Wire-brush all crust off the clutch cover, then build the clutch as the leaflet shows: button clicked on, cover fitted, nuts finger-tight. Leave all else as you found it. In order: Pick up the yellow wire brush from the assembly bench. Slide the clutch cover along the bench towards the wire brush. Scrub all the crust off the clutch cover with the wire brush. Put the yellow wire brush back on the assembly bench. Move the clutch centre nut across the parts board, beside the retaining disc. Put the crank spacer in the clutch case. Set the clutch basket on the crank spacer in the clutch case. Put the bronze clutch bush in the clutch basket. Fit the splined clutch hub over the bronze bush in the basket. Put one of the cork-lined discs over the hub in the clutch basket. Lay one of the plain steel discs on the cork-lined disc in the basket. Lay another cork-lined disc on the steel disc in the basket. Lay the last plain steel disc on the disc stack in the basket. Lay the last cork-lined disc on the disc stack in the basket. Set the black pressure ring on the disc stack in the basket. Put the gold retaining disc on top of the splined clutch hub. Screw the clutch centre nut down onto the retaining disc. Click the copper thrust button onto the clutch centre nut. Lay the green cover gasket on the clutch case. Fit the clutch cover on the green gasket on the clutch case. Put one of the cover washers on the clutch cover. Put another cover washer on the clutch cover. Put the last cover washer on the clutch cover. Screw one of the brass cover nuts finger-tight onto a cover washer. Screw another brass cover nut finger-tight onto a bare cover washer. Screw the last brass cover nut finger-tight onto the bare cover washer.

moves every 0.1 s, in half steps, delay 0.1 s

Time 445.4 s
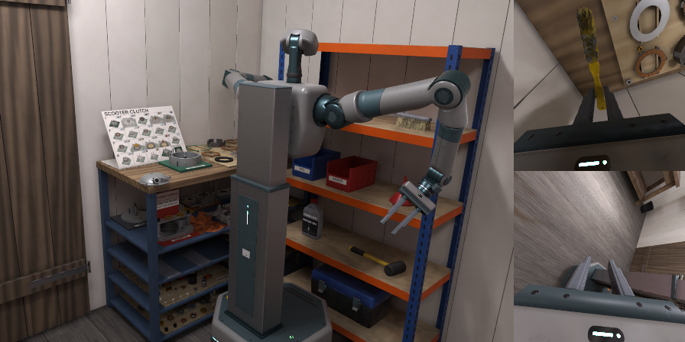C515 R623648612433571478427440532042e653522597 L507615952486595527412501452022e469542862

L486610548
L493606538
L499590524
L504574512
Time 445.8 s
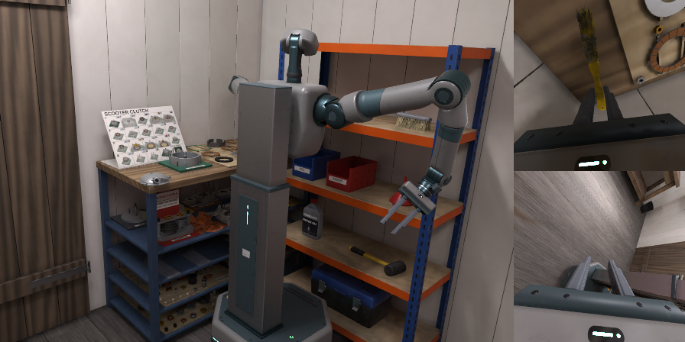C515 R623648612433571478427440533042e653522597 L505635961486595529410499457022e478550866

L504554504
L502540500
L502524498
L502514498
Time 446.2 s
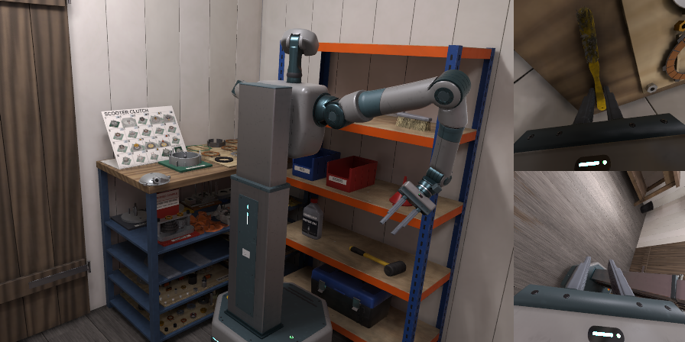C515 R623648612433571478427440532042e653522598 L505645962486595529410500457022e483556867

hold
hold
hold
L500498498500500500514
L498498498500500500512
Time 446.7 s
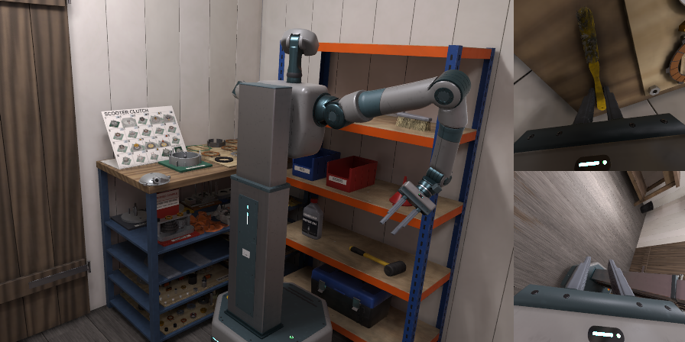C515 R623648612433571478427440532042e653522597 L505647962486595529410500457022e484558867

hold
L498498498
L498496498
L498488498
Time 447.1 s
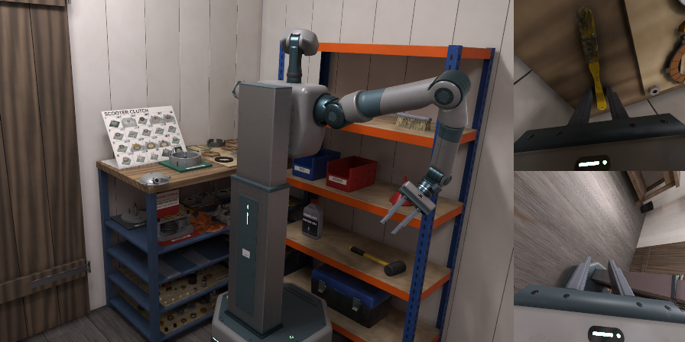C515 R623648612433571478427440532042e653522597 L505647962486595529410500457034e484558867

L498476498
L492458494
L480446489500500500505
L457442481
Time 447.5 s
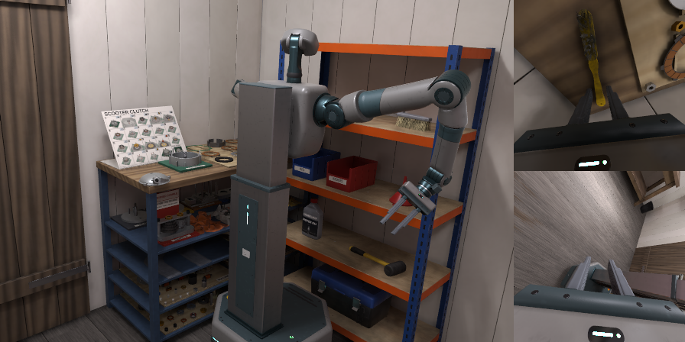C515 R623648612433571478427440532042e653522597 L505642962486595529410500457036e482556867

L433448470500500500497
L415462463502502500500
L407476459502506502500e393490459
L405494459504510502500e395502457
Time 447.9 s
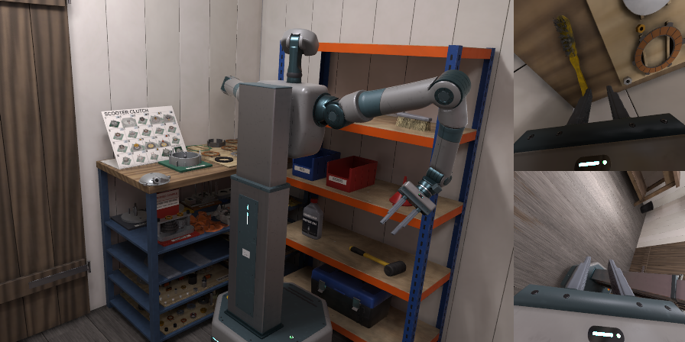C515 R623648612433571478427440532042e653522598 L493634957486594530409500458036e468551863

L411506461506514502500e401508453
L429510468506512502500e421514459
L453508476504510502500
L476504487
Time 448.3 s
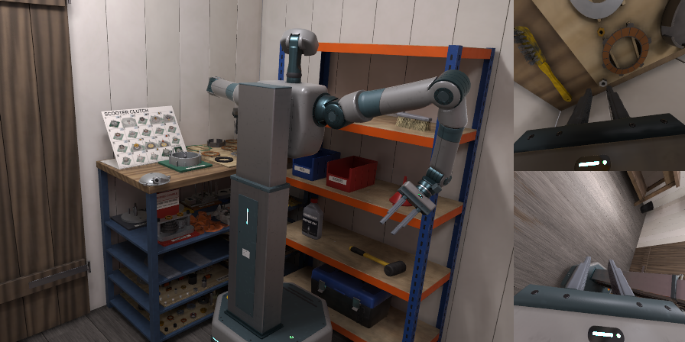C515 R623648612433571478427440533042e653522597 L478635950487593535406500465036e449552854

L490500496
hold
hold
hold
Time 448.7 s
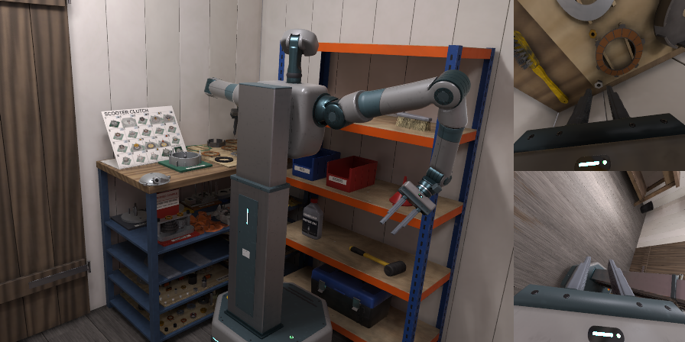C515 R623648612433571478427440533042e653522597 L476635949487593535406500466036e446553852

L498504500
L498512502500502500500
L498526506
L498534508500502500500
L496536508
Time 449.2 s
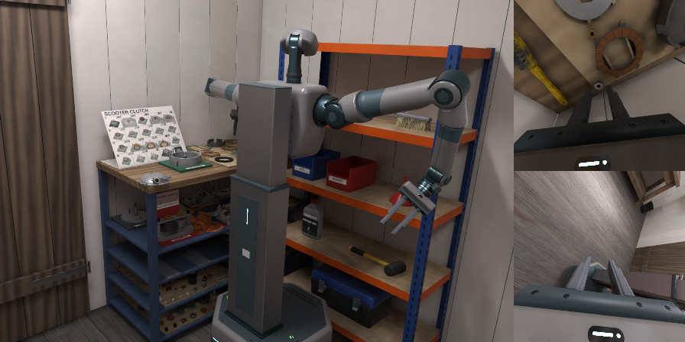C515 R623648612433571478427440532042e653522598 L476637950487593535406500467036e447553853

L498530508
L498520506
L498512502
hold
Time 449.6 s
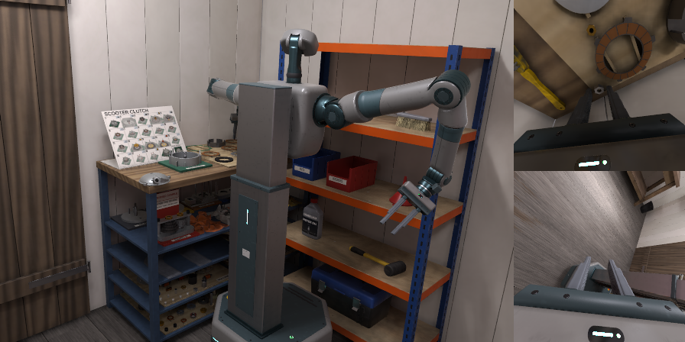C515 R623648612433571478427440532042e653522598 L475644952488593535406500467036e450554855

hold
hold
L498498498500502500464
hold
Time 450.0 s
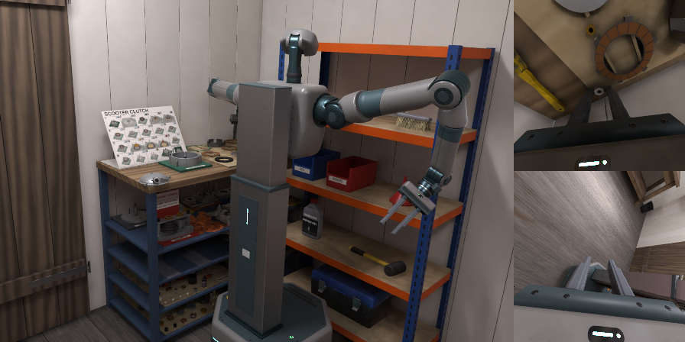C515 R623648612433571478427440532042e653522598 L475644952488593535405500467036e450554855

hold
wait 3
L500490498
L502478496
L513460484
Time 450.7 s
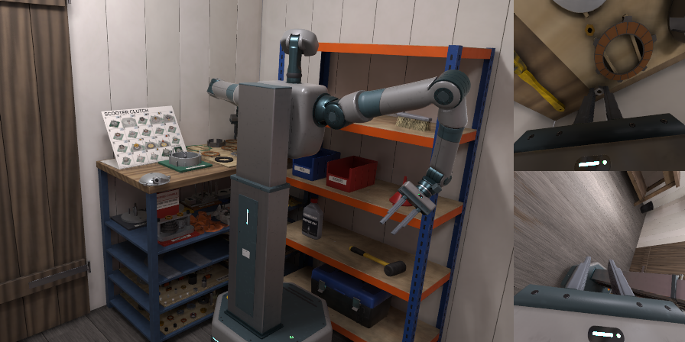C515 R623648612433571478427440532042e653522597 L475644952488593535405500468021e450554855

L525446467500504500500
L548442442500512500500
L567444418498520500500
L581456403498528500500
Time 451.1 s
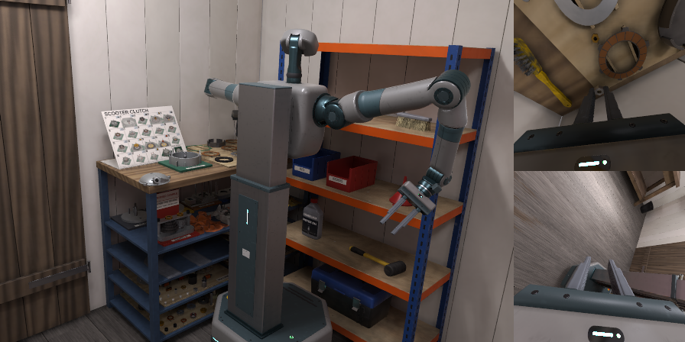C515 R623648612433571478427440532042e653522598 L479636947489593536404500471021e445554852

L587468395498534500500
L590484391498536498500
L592496391498538498500
L592504389498538498500
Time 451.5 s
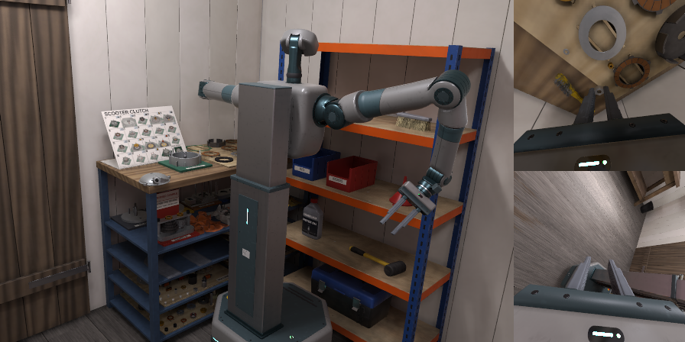C515 R623648612433571478427440532042e653522597 L495630929496593537401499490021e437556846

L592508389498538500500
L590516391498532500500
L583520399500526500500
L565520420500518498500
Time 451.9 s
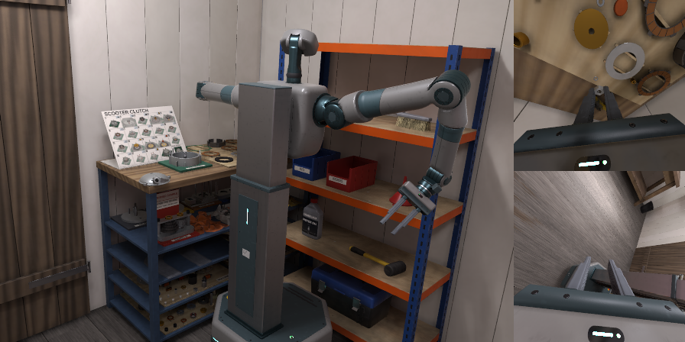C515 R623648612433571478427440532042e653522597 L512631910504593537401499512021e435557844

L544516445
L521508471
L506504488498502500500
hold
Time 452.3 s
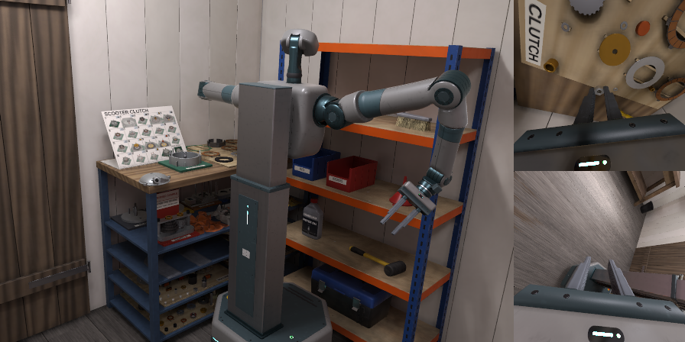C515 R623648612433571478427440532042e653523598 L521634898507592537402500520021e437556846

hold
hold
L500506498
L498514498
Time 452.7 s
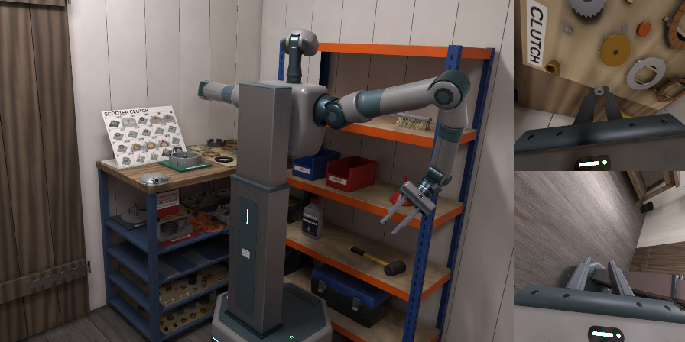C515 R623648612433571478427440532042e653522598 L521634898507593537402500521021e437556846

L498528498
L498538498
L500540498
L500534498
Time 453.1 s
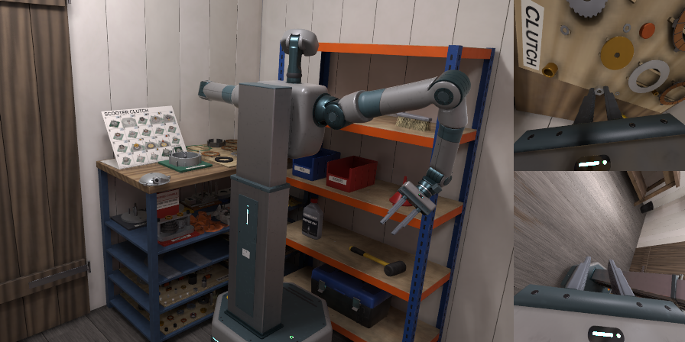C515 R623648612433571478427440532042e653522597 L521639898507593537402500520021e438557847

L498522498
L498512498
hold
L498500500500500500514
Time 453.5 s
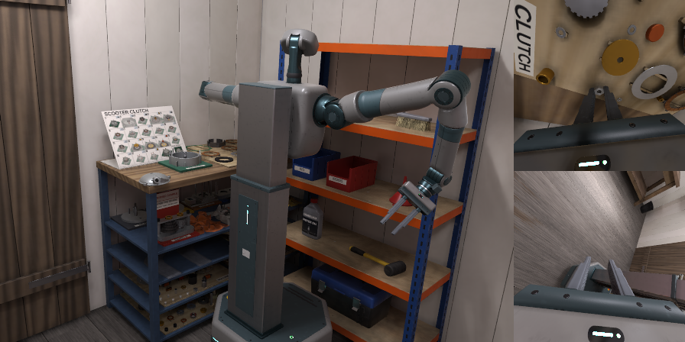C515 R623648612433571478427440532042e653522597 L521644898507593537402500521021e439557848

L498498500500500500512
hold
hold
hold
L498492496
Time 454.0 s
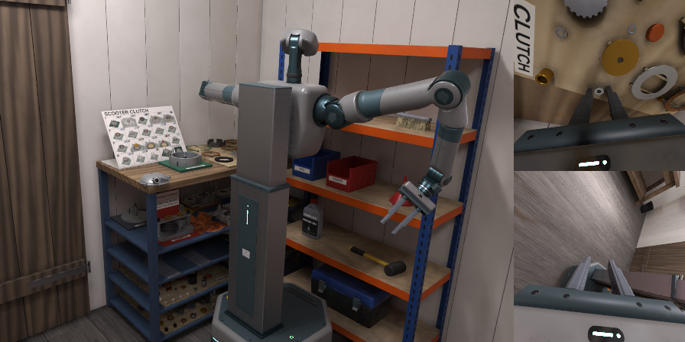C515 R623648612433571478427440532042e653522597 L521644898507593537402500521033e439557848

L498486494
L496474488
L496466486
L496466486
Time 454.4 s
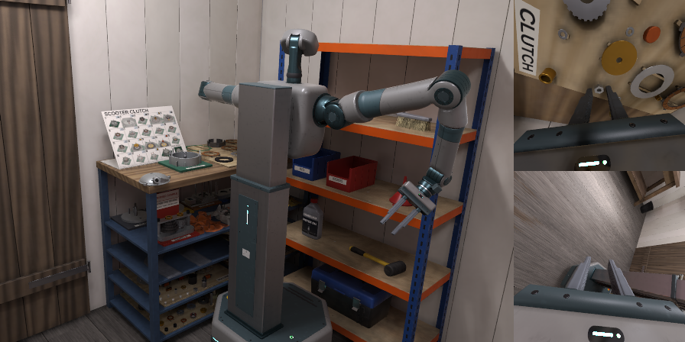C515 R623648612433571478427440532042e653522597 L521641897507593537402500521033e438557847

L496474490
hold
hold
hold
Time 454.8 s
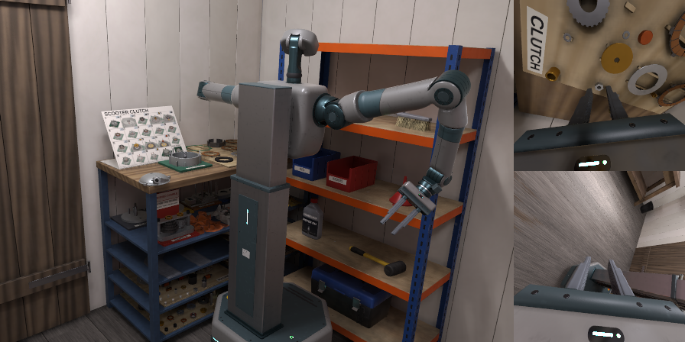C515 R623648612433571478427440532042e653523597 L521638895507593537402500521033e437557846

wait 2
R498496498 L498494498
R498488498e500488500 L498486498e502486500
R498474498e500476500 L500474498e502472502
R498460500e500462500 L500460500e502458502
R500448500e498450500 L498448500e500454500
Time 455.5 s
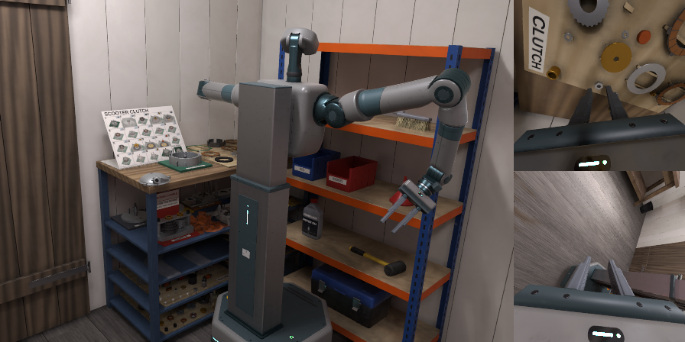C515 R623646612433571478427440532042e653520598 L521635895507593537402500521033e437555846

R500440500e496442502 L498438500e498450498
R498442498e498444502 L498442498e500450500
R498448498e500450500 L498446498e500450500
R498452498e500452500 L498450498e502450502
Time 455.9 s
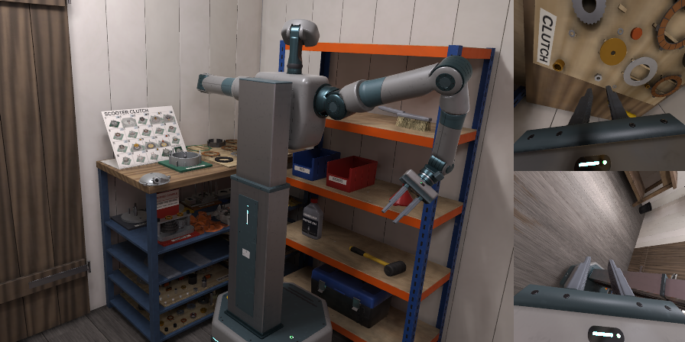C515 R623636612433571478427440532042e652510598 L521625895507593537402500521033e436546846

R498452500e500452500 L498450498e502450500
R498450500e500452500 L500450498e502452500
R498452500e500454500 L500452500e502452500
R498454498e500454500 L498454498e502454500
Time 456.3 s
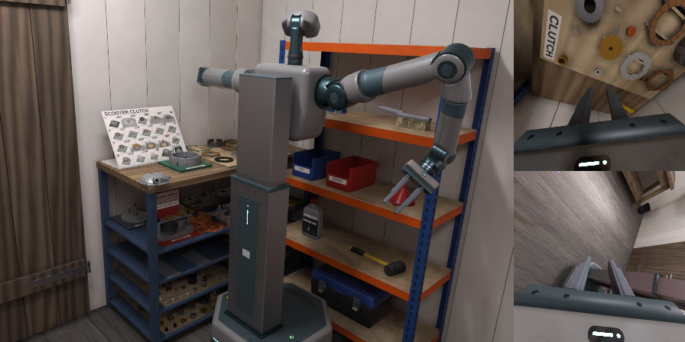C515 R623627612433571478427440532042e652501598 L521616895507593537402500521033e436537846

R498454498e502456500 L498452500e500454500
R498454498e502456500 L498454498e500454500
R500454498e502456500 L498454498e500452500
R500454500e502456500 L498452498e502452500
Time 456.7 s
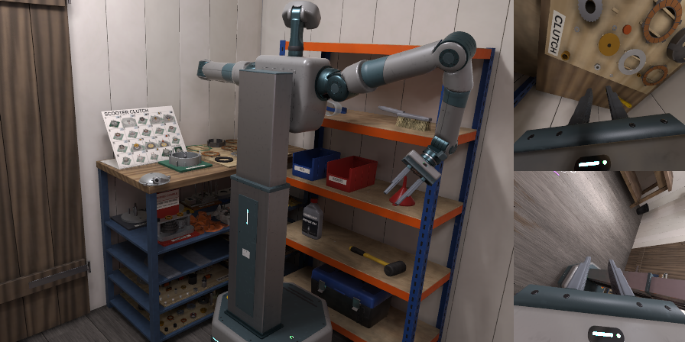C515 R623619612433571478427440532042e652493598 L521608895507593537402500521033e436529846

R498452500e500454500 L498450500e502452500
R498456500e502458500 L498456498e502452502
R498466498e504468498 L498466500e504454502
hold
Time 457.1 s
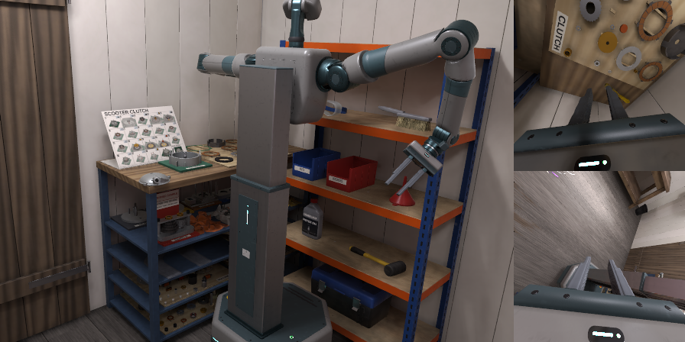C515 R623610612433571478427440532042e652485598 L521600895507593537402500521033e436520846

hold
hold
hold
L498496498
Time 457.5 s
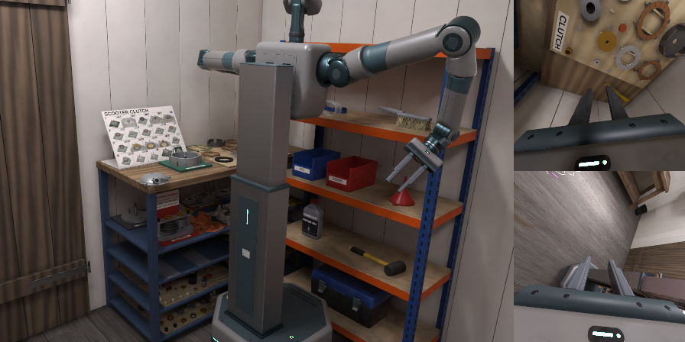C515 R623608612432570478427440532042e653483597 L521598895507593537402500521033e437517846

hold
hold
B496501508
B489502525
B481503542
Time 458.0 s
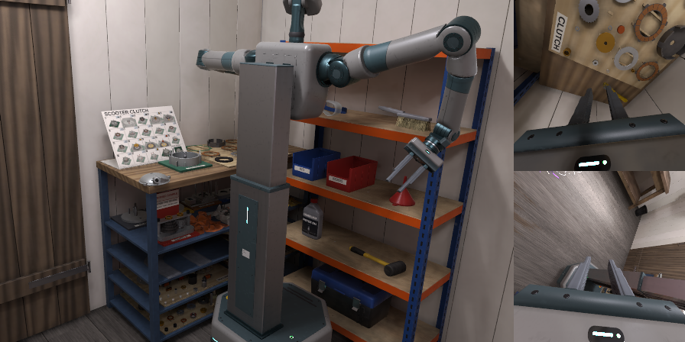C515 R625608613433570477426440531042e653482598 L517598895506593537402499519033e435517845

B476503552
B474504554
B478503547
B485502532
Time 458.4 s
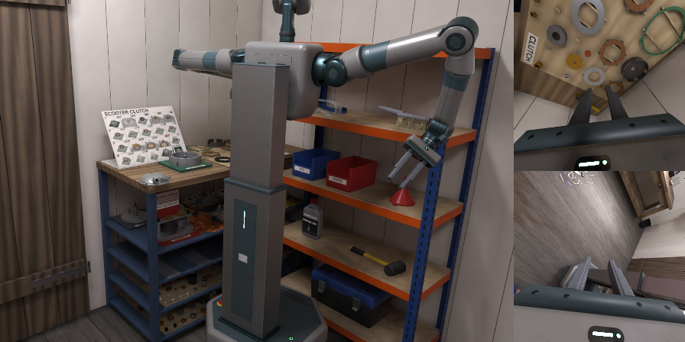C515 R628608622437571467422440519042e660482611 L479597883501593537400500503033e408517823

B494501514
hold
hold
hold
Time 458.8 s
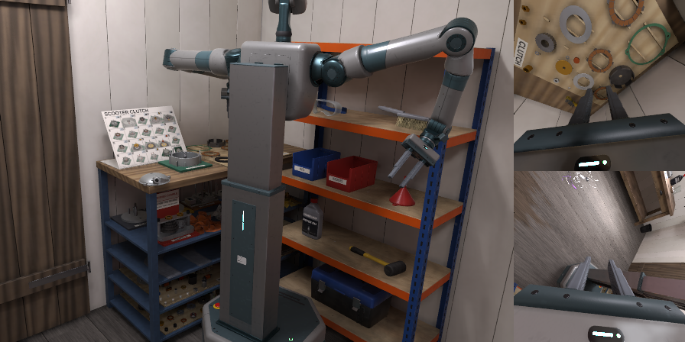C515 R630608624439570464422440516042e662483616 L471597880500593537400500500033e398517814

hold
hold
hold
hold
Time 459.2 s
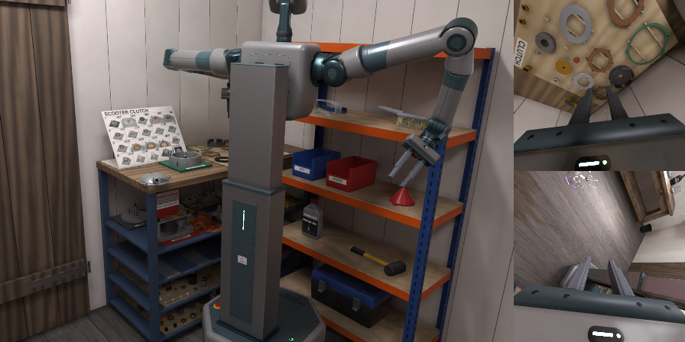C515 R630608624439571465422440516042e662482617 L470597880500593537400500500033e398517814

hold
hold
hold
hold
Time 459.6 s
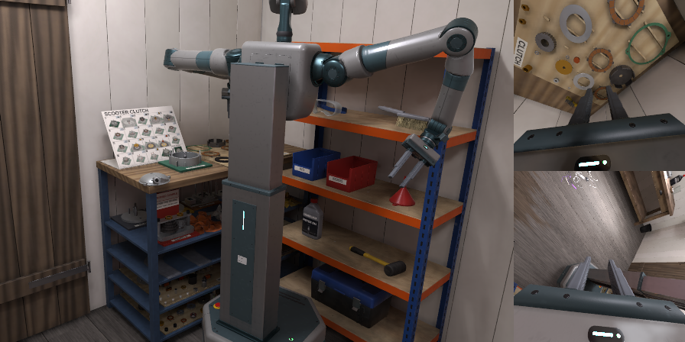C515 R630608625439570465422440516042e662483616 L471597880499593537400500500033e399517814

L502490488498492500540
L509480478496482498540
L521460459494464498540
L532444439490448496540
